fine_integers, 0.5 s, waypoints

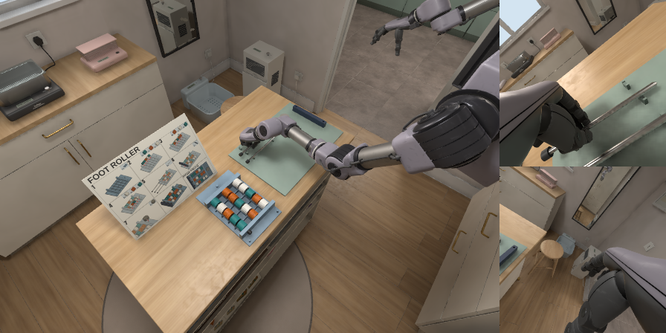R 487 -386 1201, 0 0 -100, 100 0 0, 96, tips 15 -12 123, 26 105 124, 5 106 125, -16 106 122, -40 102 103. L 628 236 886, 0 0 -100, -99 -17 0, 2, tips 15 -37 124, 21 -54 126, 5 -54 125, -12 -41 58, -27 -39 53. Base. Camera 11 747 1837, 45 -37 -81, -63 -78 0
48713,-38612,120078,-22212,-22216,-1,9600,1503,-1208,12306,2592,10544,12443,500,10634,12532,-1610,10619,12174,-3972,10202,10318,62775,23605,88630,-23959,20276,11,151,1503,-3746,12412,2101,-5401,12573,500,-5392,12510,-1155,-4100,5849,-2746,-3900,5298,0,0,0

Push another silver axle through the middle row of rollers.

48717,-38610,120079,-22213,-22216,-1,9600,1499,-1201,12307,2592,10539,12445,500,10631,12533,-1610,10615,12175,-3972,10200,10320,58475,25424,92980,-25534,18359,-35,0,1584,-4363,12224,2105,-4925,12428,500,-5122,12395,-1146,-4122,5836,-2708,-3840,5344,-6,4,-1
